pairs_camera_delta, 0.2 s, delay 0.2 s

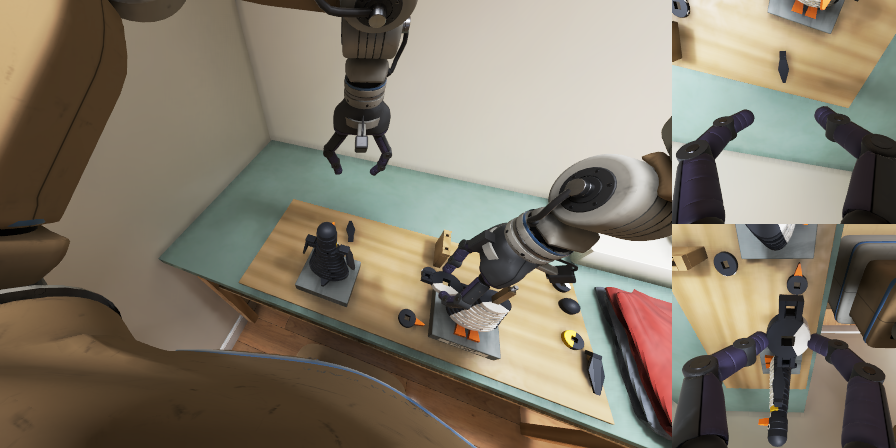R 197 98 394, -22 51 83, -39 74 -56, 35, tips 0 -22 145, 0 29 146. L 43 -114 465, 0 51 86, -100 -3 2, 57, tips 0 37 146, 0 -36 146. Base. Head 20 52. Camera 1358, 0 -61 -79

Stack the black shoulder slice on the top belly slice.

R: position x=+76 y=-19 z=-51 rotation rx=-0.6 ry=-1.4 rz=-2.3 grip=-15 thumb thumb_x=+0 thumb_y=+31 thumb_z=-16 index index_x=+0 index_y=-48 index_z=-24 | L: position x=+0 y=+0 z=+0 grip=+1 thumb thumb_x=+0 thumb_y=+0 thumb_z=+0 index index_x=+0 index_y=+0 index_z=+0 | head pan=-0.2 tilt=+0.0
